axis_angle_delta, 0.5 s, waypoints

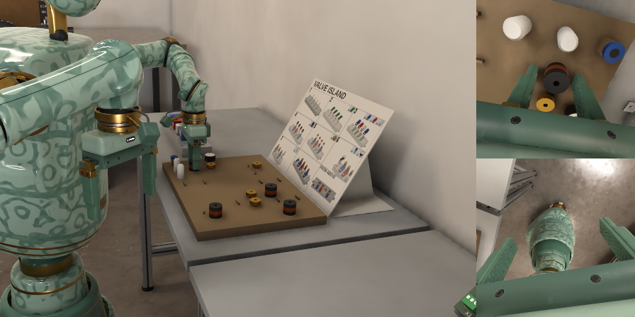R 311 -340 182, 0 0 -100, -50 -86 0, 110. L 338 267 23, 0 0 -100, -37 93 0, 46. Base. Camera 531 -1057 520, -5 94 -34, 100 6 3

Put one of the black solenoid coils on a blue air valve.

right position: 0.0 0.0 0.0
left position: 0.0 0.1 0.0; rotation: -0.25 -0.97 0.06 0.1; gripper: 0.0
base: 0.0 0.0 0.0
